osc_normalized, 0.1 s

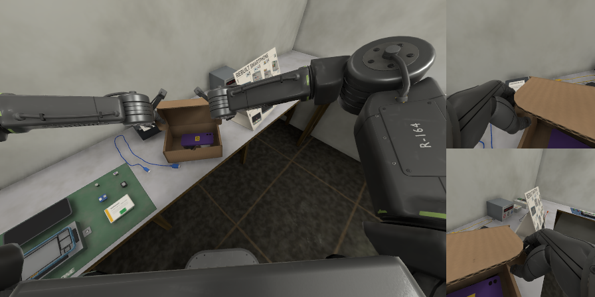R 597 -10 168, 34 37 -86, 75 -67 1, 18, tips 13 25 105, 19 58 106, 3 54 105, -11 55 103, -24 52 92. L 578 209 168, 40 -30 -87, -60 -80 0, 20, tips 12 -24 105, 16 -58 105, 4 -55 105, -10 -52 102, -24 -54 92. Base. Camera 130 -3 539, 63 -4 -78, -6 -100 0

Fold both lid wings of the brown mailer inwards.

[-0.010, 0.015, -0.001, -0.001, 0.000, 0.110, -0.15, 0.000, -0.018, 0.000, -0.005, 0.034, -0.007, 0.003, 0.020, -0.001, 0.000, 0.033, 0.002, 0.001, 0.020, 0.000, -0.008, -0.017, 0.002, 0.002, 0.003, -0.106, -0.19, 0.000, 0.017, 0.000, 0.005, -0.026, -0.007, -0.003, -0.017, -0.001, 0.000, -0.017, 0.002, 0.001, -0.013, 0.001, 0.000, 0.000, 0.000]
